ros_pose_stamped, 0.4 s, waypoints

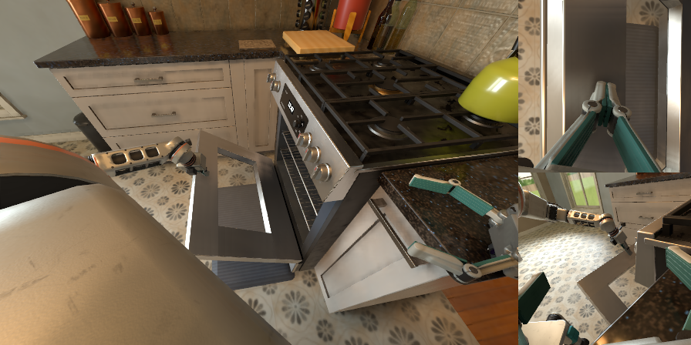R 503 -73 948, -10 98 -14, 99 10 -1, 144. L 538 609 565, 39 14 -91, 56 -82 12, 0. Camera 208 47 1229, 54 39 -74, 59 -81 0
right_pose: {position: {x: 0.5029, y: -0.0731, z: 0.9475}, orientation: {x: -0.509, y: -0.560, z: -0.436, w: 0.488}}
right_gripper: {position: 0.1439}
left_pose: {position: {x: 0.5385, y: 0.6087, z: 0.5649}, orientation: {x: -0.930, y: -0.299, z: -0.215, w: 0.007}}
left_gripper: {position: 0.0000}

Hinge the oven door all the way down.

right_pose: {position: {x: 0.5048, y: -0.0757, z: 0.9392}, orientation: {x: -0.500, y: -0.534, z: -0.449, w: 0.513}}
left_pose: {position: {x: 0.4884, y: 0.6557, z: 0.4606}, orientation: {x: -0.930, y: -0.299, z: -0.213, w: 0.026}}
